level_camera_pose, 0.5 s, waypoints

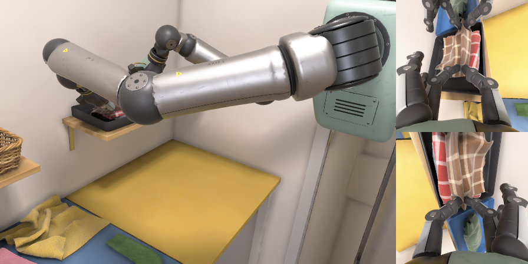R -179 367 1103, -42 88 21, -70 -47 54, 0, tips 0 -7 145, 23 78 145, 0 10 147, -23 84 143. L -249 369 1005, 19 59 79, 71 47 -52, 0, tips 0 8 146, 23 -78 145, 0 -10 148, -23 -77 145. Base. Camera 1549, 3 41 91, 100 -8 0
R455592526458588521430453554000t500500500i500500500m500500500r500500500 L438592501519559579571547448000t500500500i500500500m500500500r500500500 B500500500

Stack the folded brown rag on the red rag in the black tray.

R457593524463591517427460556000t500522488m500467480r500505497 L439594500523561576574540446000t500476486m500535479
